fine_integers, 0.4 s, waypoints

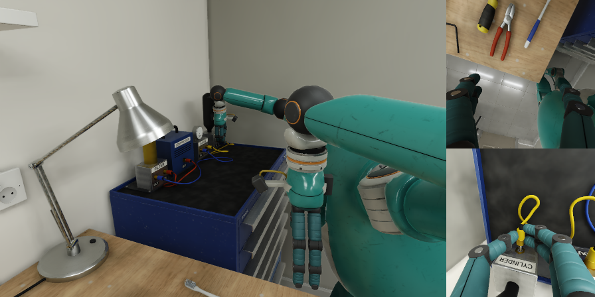R 486 -574 58, -4 -24 -97, 19 95 -25, 7, tips 0 -12 145, 12 12 146, -12 12 147. L 236 301 114, 0 0 -100, 0 -100 0, 126, tips 0 75 145, 12 -74 147, -12 -74 147. Base. Camera 309 720 418, 13 -95 -30, -99 -13 -2
48551,-57389,5777,-2991,-30887,3887,655,0,-1176,14501,1151,1198,14636,-1152,1178,14687,23598,30092,11358,31415,-13,7,12610,0,7514,14545,1151,-7402,14656,-1151,-7402,14656,0,0,0

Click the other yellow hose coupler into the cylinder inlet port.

50353,-57977,5723,-3006,-30906,3917,0,0,1328,13099,1151,-792,13638,-1152,-925,13586,23630,30070,11354,31416,-14,0,12610,0,7514,14545,1151,-7402,14656,-1151,-7402,14656,1,-1,0
